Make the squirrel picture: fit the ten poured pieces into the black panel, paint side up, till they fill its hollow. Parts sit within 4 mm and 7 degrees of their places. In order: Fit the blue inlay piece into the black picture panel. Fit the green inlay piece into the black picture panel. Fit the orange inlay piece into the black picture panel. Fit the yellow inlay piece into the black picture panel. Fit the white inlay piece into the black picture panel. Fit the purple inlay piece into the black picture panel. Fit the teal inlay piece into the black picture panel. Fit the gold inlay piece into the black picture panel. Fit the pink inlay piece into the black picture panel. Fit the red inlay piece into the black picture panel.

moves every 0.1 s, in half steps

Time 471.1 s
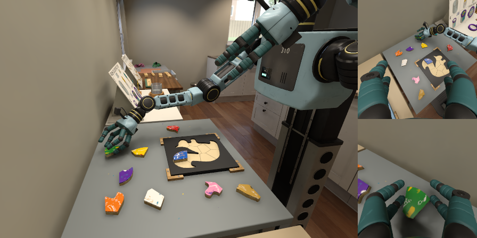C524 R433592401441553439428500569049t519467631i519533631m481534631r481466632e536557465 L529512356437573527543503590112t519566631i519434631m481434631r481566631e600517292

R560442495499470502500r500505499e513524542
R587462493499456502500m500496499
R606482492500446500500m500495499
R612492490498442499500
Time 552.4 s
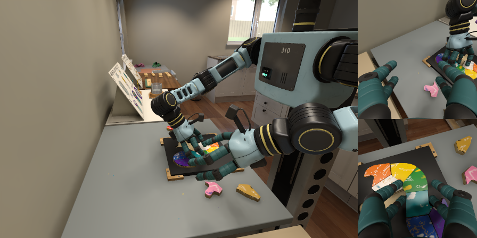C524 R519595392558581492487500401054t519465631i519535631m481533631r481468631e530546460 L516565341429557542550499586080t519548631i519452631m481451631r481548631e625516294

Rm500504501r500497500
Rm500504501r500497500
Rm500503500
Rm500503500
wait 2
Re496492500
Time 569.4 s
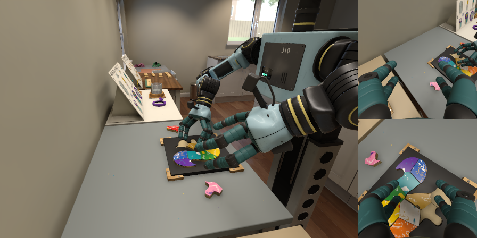C524 R513588404469582453425509565071t519456631i519544631m481544631r481456631e539552505 L517547329429557541550500586081t519549631i519451631m481451631r481548631e632517296

hold
hold
R501500503
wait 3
R501480503t500496500i500504500m500504500r500496500 L497514505498494499500t500496500i500505500m500504500r500496500
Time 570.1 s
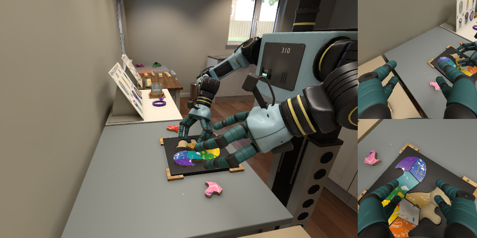C524 R513588404469582453425509565072t519456631i519544631m481544631r481456631e539552506 L517547329429557541550500587081t519549631i519451631m481451631r481548631e632517296

R500460504 L492530507498488496500
R495436513499500502500 L481544510495474493500t500496500i500505500m500504500r500496500
R489424528496500502500 L471548514494464490500t500496500i500504500m500504500r500496500
R473430558493500508500 L466548520495454488500t500494500i500510500m500510500r500490500
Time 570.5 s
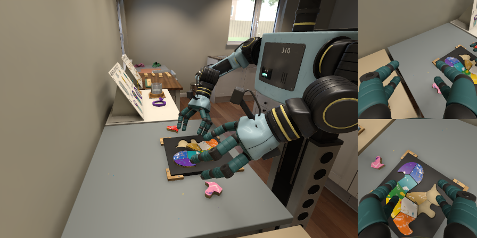C524 R511577407468581452425509565079t519452631i519547631m481548631r481452631e538549507 L513555330427562529536500593070t519543631i519457631m481456631r481543631e629516295

R461446588489500512500 L464546523495448488500t500498500i500502500m500503500r500498500
R451464613487500515500e561436618 L467544525496444486500t500492499i500512499m500512499r500488499
R450474623486500517500e578422621 L472542525496440486500t500501500i500497500m500498500r500502500
R453478625486500520500e589408614 L479542525498440487500
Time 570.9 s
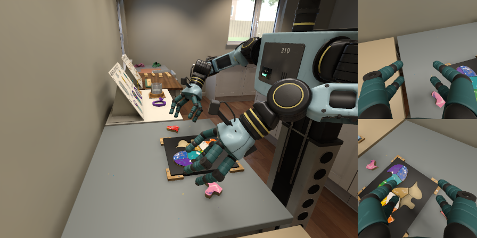C524 R503571425461574446424507565079t519452631i519548631m481548631r481452631e546539525 L508563333427569504505500600060t519539631i519463631m481463631r481537631e615514292

R459480627486500520500 L486542524498440487500r500506500
R466480628486500520500 L495540525500440488500
R473482627487500518500 L505540528501440487500
R478482619489500519500 L513538530504440486500
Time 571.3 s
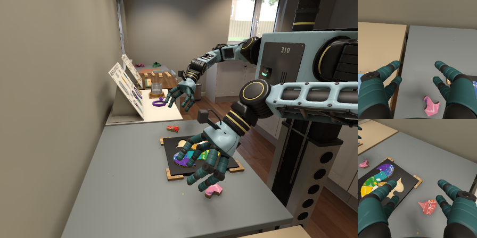C524 R497567447453565440423504564079t519452631i519548631m481548631r481452631e564520540 L507571337436574480470500596067t519542631i519458631m481459631r481541631e595513292

R482482607490500517500e554432522 L521540533504442486500e390498531
R487484587492502514500 L529538533505442487500e398500536
R489484567493502512500 L537538533505442487500
R496490544 L547538534508442486500
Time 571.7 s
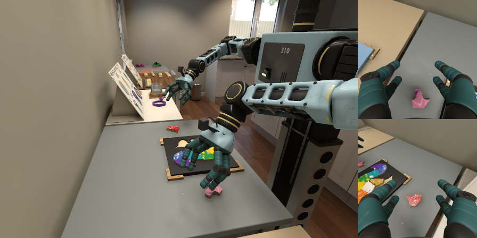C524 R494565461448558438424500564079t519452631i519548631m481548631r481452631e577509544 L512578342451579464440500580067t519542631i519458631m481459631r481542631e578514298

R501494519498500503500 L551538536510442487500
L553542535510446490500
L549542531509454492500
L538544522507466492500
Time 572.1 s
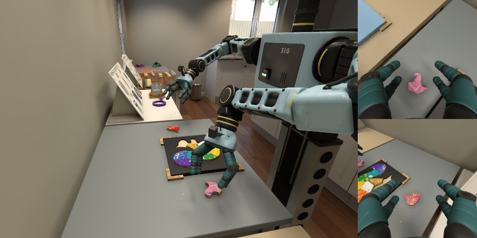C524 R494564463447557437424500564079t519452631i519548631m481548631r481452631e579508544 L521585348468584456419500558067t519542631i519458631m481459631r481542631e569519304

Re484464495 L527544513505478496500e483518513
L515532506e490514510
hold
hold
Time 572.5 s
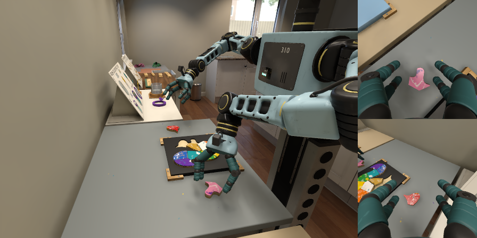C524 R494565463447557437424500564079t519452631i519548631m481548631r481452631e577504544 L523590350473585455415500552067t519542631i519458631m481459631r481542631e566522306

L503500499
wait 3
R501498498
hold
L502500497
hold
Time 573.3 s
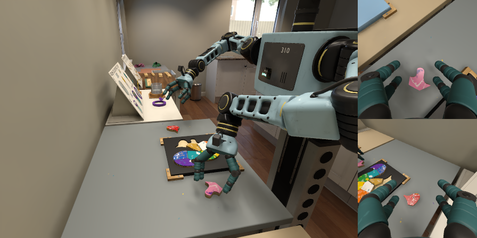C524 R494564463447557437423500564079t519452631i519548631m481548631r481452631e577504544 L523590349473585455415500552067t519542631i519458631m481459631r481542631e566522306

L502500497
hold
hold
L504510498t500489500i500512500m500511500r500488500
L504522498501498498500m500512500
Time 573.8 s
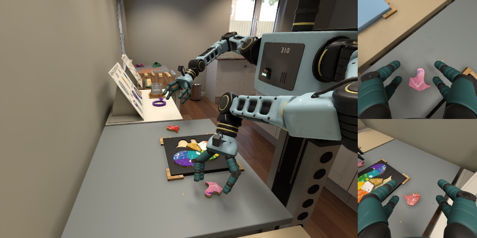C524 R494564463447557437423500564079t519452631i519548631m481548631r481452631e577504544 L523591349473585455415500552062t519539631i519461631m481461631r481539631e567522306

L504532498t500488500i500512500m500512500r500488500
L504532498t500489500i500512500m500512500r500488500
L503526499t500493498i500510498m500510498r500490498
L503520499t500496500i500504500m500504500r500496500
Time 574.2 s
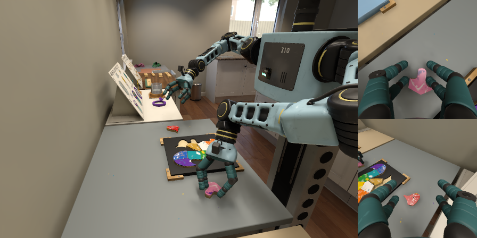C524 R494564463447557437423500564079t519452631i519548631m481548631r481452631e577504544 L523596349474586455414501551033t519524631i519476631m481475631r481525631e566524307

Lt500494499i500508498m500509498r500491498
Li500507498m500509498
L503502499t500494498i500508498m500511497r500489497
Lt500502501i500497501m500502500r500498500
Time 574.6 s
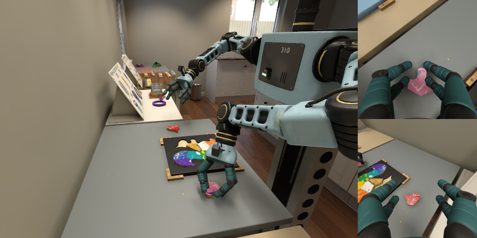C524 R494564463447557437423500564079t519452631i519548631m481548631r481452631e577504544 L524597349474586456414501552019t519518630i519483629m481476631r481524631e566525307

Lt500504501m500503500r500497500
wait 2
Lm500504499r500495499
Lm500505499
L501498498t500502500i500498500m500504499r500496499
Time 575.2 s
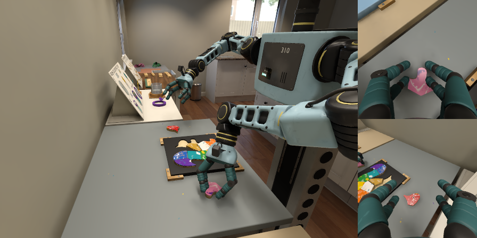C524 R494564463447557437423500564079t519452631i519548631m481548631r481452631e577504544 L524598349474586456414501552028t519522631i519478631m481476631r481525631e566525307

L500484500
L502468501501502503500t500501500r500495499
L499446509501508503500
L498436520500518500500
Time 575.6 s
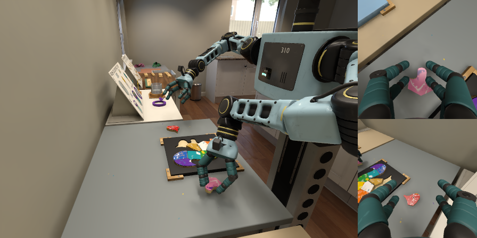C524 R494564462447557437423500564079t519452631i519548631m481548631r481452631e577504544 L523592350472586457416499554031t519524631i519477631m481475631r481525631e567523306

L494446538500536500500
L490464554500552500500
L488484565500562500500m500505499r500494499
L488494569500564500500e480484514
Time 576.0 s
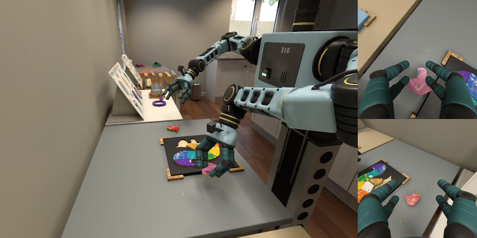C524 R494564463447557437423500564079t519452631i519548631m481548631r481452631e577504544 L521586359461586467435500576031t519524631i519477631m481475631r481525631e565520307

L487498571500566500500e481484512
L487498571500566500500e484488512
L489498572500568500500m500505498
L491500571502566501500r500494498
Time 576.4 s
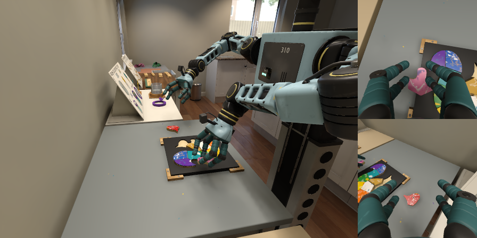C524 R494564463447557437423500564079t519452631i519548631m481548631r481452631e577504544 L518586372451586484470501595031t519524631i519476631m481475631r481524631e562518309

L491500571502568501500m500506498
L491500571502566501500
L489498572503566499500
L489498572503566499500
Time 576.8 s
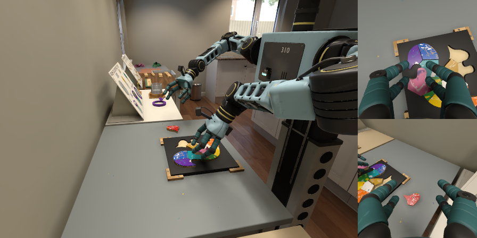C524 R494564463447557437423500564079t519452631i519548631m481548631r481452631e577504544 L517586385449586504509501600031t519524631i519476631m481475631r481524631e560517311

L490498570503568499500e487482511
L491500571502568501500m500507499
L494500570502568501500r500493498
L494498570502566501500
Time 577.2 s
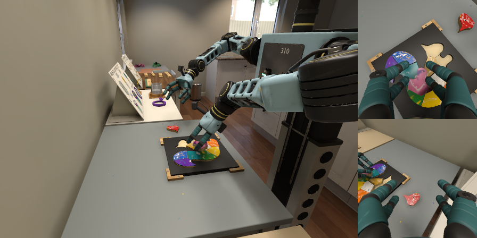C524 R494564463447557437423500564079t519452631i519548631m481548631r481452631e577504544 L515586398454586523547501588031t519524631i519476631m481475631r481524631e557514314

L492498569502566501500r500493499
L491498571503566499500
L492500569503566499500e471476539
L493502568503566499500
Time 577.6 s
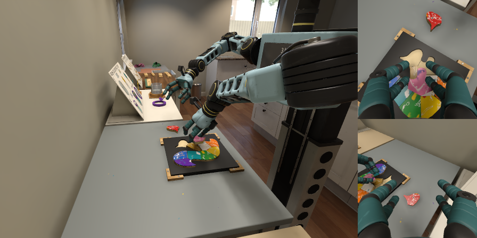C524 R494564463447557437424500564079t519452631i519548631m481548631r481452631e577504544 L514586411467586539577500563031t519524631i519476631m481476631r481524631e552511320

L494506563502562501500m500508498
L496512555502554501500r500493498
L497522542502540501500
L498530527503526499500
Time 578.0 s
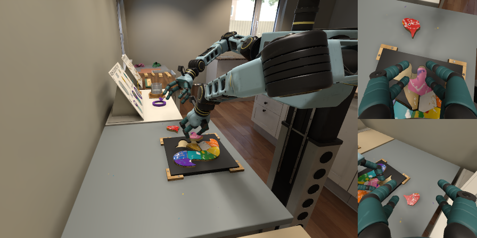C524 R494564463447557437423500564079t519452631i519548631m481548631r481452631e577504544 L513589420480586547593501537031t519524631i519476631m481476631r481524631e547510328

L500524512502514501500
Lr500492498
L503502499
L503500499500500500500
hold
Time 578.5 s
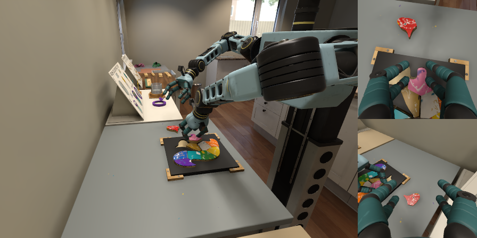C524 R494564463447557437423500564079t519452631i519548631m481548631r481452631e577504544 L513591421482586549594501533031t519524631i519476631m481476631r481524631e546512329

hold
Lm500508498
hold
Lm500509498
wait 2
L503500499
L503504502500502500500
L504508505500504500500r500491497
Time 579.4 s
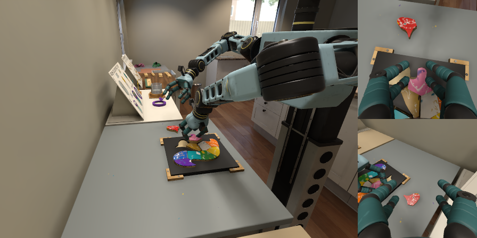C524 R494564463447557437423500564079t519452631i519548631m481548631r481452631e577504544 L513591422483586548594500533031t519524631i519476631m481476631r481524631e546512330

L503510502
L501510498
hold
L502504497r500491498
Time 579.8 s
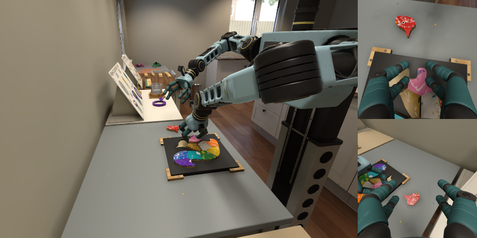C524 R494564463447557437423500564079t519452631i519548631m481548631r481452631e577504544 L513593422484586549595500532031t519524631i519476631m481476631r481524631e546513330

hold
hold
Lm500509498
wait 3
L501500498
L501502498m500510498r500490498
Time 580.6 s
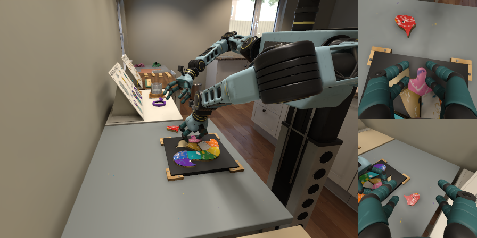C524 R494564463447557437423500564079t519452631i519548631m481548631r481452631e577504544 L513594422483586549595500532031t519524631i519476631m481476631r481524631e546513330

L503506499
L503508499
hold
L503498499
hold
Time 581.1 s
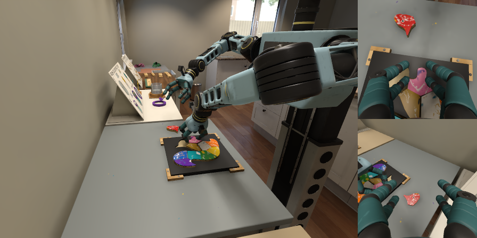C524 R494564463447557437423500564079t519452631i519548631m481548631r481452631e577504544 L513594422484586549595500532031t519524631i519476631m481476631r481524631e546514330

L501498498
hold
Lm500510497
hold
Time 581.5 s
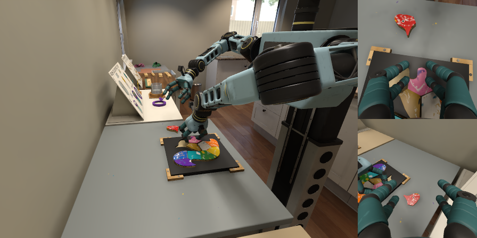C524 R494564463447557437423500564079t519452631i519548631m481548631r481452631e577504544 L513594422484586549595500532031t519524631i519476631m481476631r481524631e546514330

Lt500502500i500498500m500509497r500491498
Lt500506500i500494500m500503498r500496498
Lm500502498r500497498
Lm500501498r500498498
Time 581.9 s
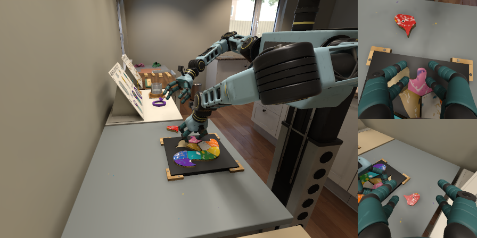C524 R494564463447557437423500564079t519452631i519548631m481548631r481452631e577504544 L513594422483586549595500532041t519529631i519472631m481475630r481525630e546514330

Lm500501499r500499499
Lm500500499r500500499
Lm500499500r500501500
Lr500501500
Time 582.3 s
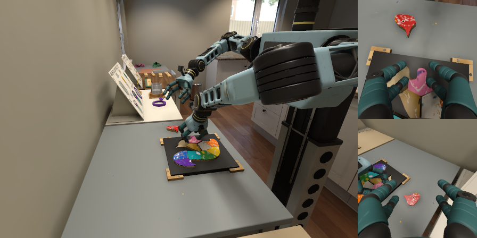C524 R494564463447557437423500564079t519452631i519548631m481548631r481452631e577504544 L513594422483586549595500532043t519530631i519471631m481474630r481526630e546514330

Lm500498501r500502501
Lm500497501r500503501
Lm500497501r500503501
hold
hold
Lr500501500
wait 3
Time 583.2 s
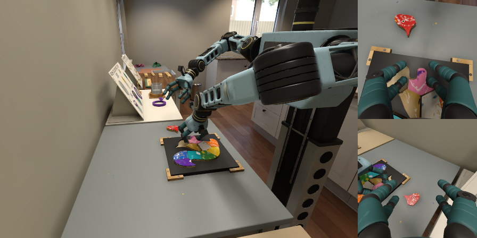C524 R494564463447557437423500564079t519452631i519548631m481548631r481452631e577504544 L513594422483586549595500532043t519530631i519471631m481471631r481529631e546514330

hold
L504498498
L506498497
L508498498
L510498499
L510498499
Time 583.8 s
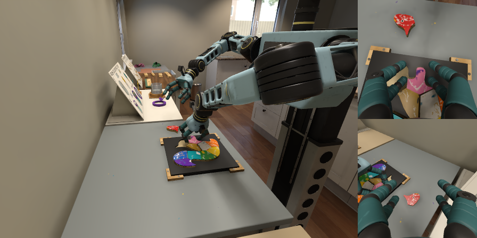C524 R494564463447557437423500564079t519452631i519548631m481548631r481452631e577504544 L514594422483586549595500532043t519530631i519471631m481471631r481530631e546514330

hold
hold
hold
L498502499501498498500t500495500i500504500m500505500r500495500
L495504501
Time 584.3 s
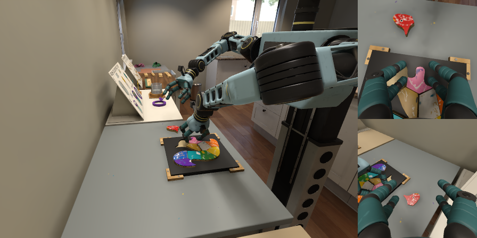C524 R494564463447557437423500564079t519452631i519548631m481548631r481452631e577504544 L514594422484586549595500532041t519529631i519471631m481472631r481529631e546514330

Lt500495500i500504500r500495500
Lt500499500i500503500m500503500
L501500498t500494498i500511497m500511497r500489497
Lt500489496i500518494m500519493r500481493
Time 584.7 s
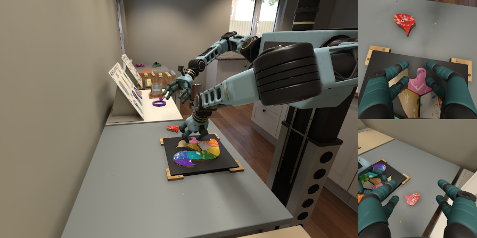C524 R494564463447557437423500564079t519452631i519548631m481548631r481452631e577504544 L513595422484586549595499533030t519523630i519477630m481475631r481524631e546514330

L501500498i500515495m500518494r500483494
Lt500505502i500493503m500500501r500501501
hold
hold
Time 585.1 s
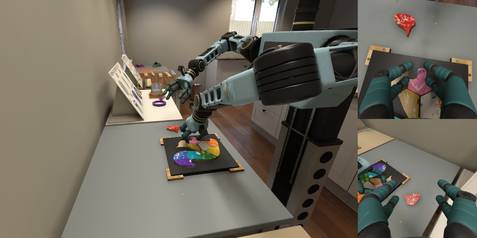C524 R494564463447557437423500564079t519452631i519548631m481548631r481452631e577504544 L513595422484586549595499533024t519521630i519482630m481475631r481525631e546514330

L502502497
L501504494
L503504495501504503500i500499500m500502500r500499500
L504504498501508503500r500498500
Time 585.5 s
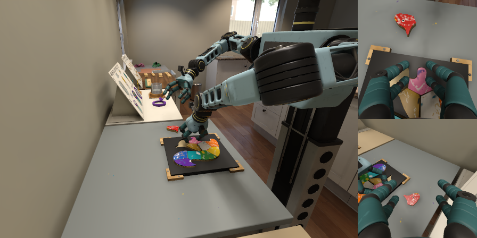C524 R494564463447557437423500564079t519452631i519548631m481548631r481452631e577504544 L513595422484586549595499532031t519524631i519477631m481475631r481525631e546514330

L504504500
L503504502500500500500
L502504501500496500500
L500504500500494500500m500503499r500498500
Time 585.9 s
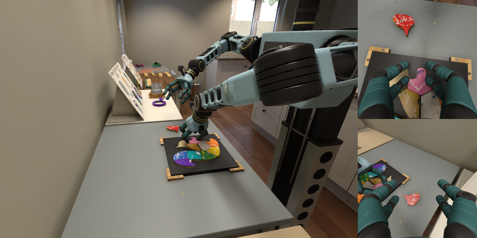C524 R494564463447557437423500564079t519452631i519548631m481548631r481452631e577504544 L514595422484586549595500531031t519524631i519476631m481475632r481524631e546514330

L497502501499500502500
L498502499499506502500
L497502498m500503499r500497501
L500504496502500501500m500503499
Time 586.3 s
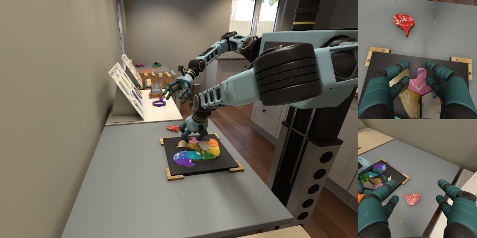C524 R494564463447557437423500564079t519452631i519548631m481548631r481452631e577504544 L513594422485586549596500529031t519524631i519476631m481476631r481526631e546514330

Lr500496500
L504504498r500495500
Lr500495499
Lr500495499
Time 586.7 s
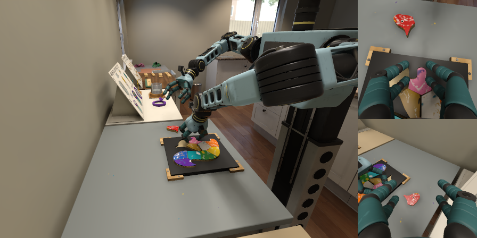C524 R494564463447557437423500564079t519452631i519548631m481548631r481452631e577504544 L513594422485585550595499531031t519524631i519476631m481476631r481525632e546514330

L503504499499500502500m500503500r500495499
hold
Lr500495499
L501504498t500506500i500494500m500497500r500501499
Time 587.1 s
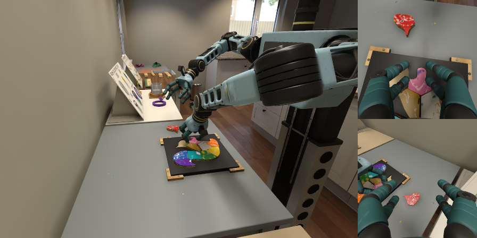C524 R494564463447557437423500564079t519452631i519548631m481548631r481452631e577504544 L513594422484586549595500531031t519524631i519476631m481476631r481525631e546514330

L501502498m500496500r500502499
Lm500495500r500503500
Lr500503500
Lr500504501
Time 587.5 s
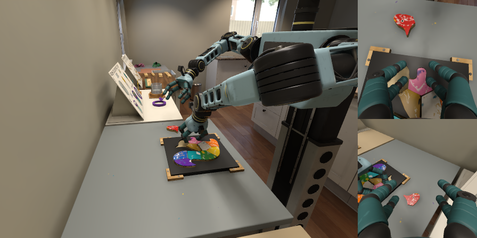C524 R494564463447557437423500564079t519452631i519548631m481548631r481452631e577504544 L513595422484586549595500531043t519530631i519471631m481471631r481526630e546514330

hold
Lr500505501
hold
Lr500505501
Lr500506501
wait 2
R501514494500496500500t500495500i500505500m500505500r500495500 L503480499t500512500i500488500m500488500r500518500
R501532491500492500500 L503456499t500518500i500481500m500481500r500528498
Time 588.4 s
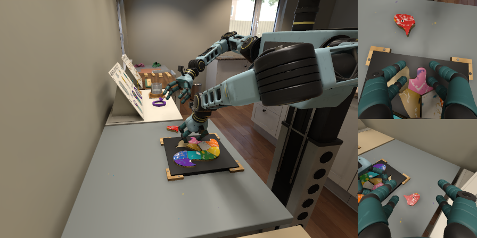C524 R494565463448557437423500564081t519451631i519549631m481549631r481451631e576504544 L513594422484586549595500531048t519533631i519468631m481468631r481533631e546514330

R497552482503482499500 L503430499r500521499
R493564475504472498500 L504416493502498501500t500508500r500507500e512452479
R493570468504464498500 L502412464506492501500r500498501
R491570463504460498500i500501500 L503418430510482503500
